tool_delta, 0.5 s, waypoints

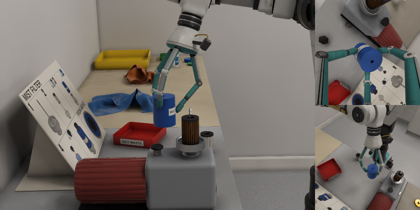R 6 361 1168, -32 91 -26, -93 -35 -8, 54, tips 0 -34 199, 29 17 199, -29 16 199. Camera 577, -1 30 96, 100 3 0

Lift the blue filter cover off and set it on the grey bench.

R446463610498495507485t500518496i479487494m523486493
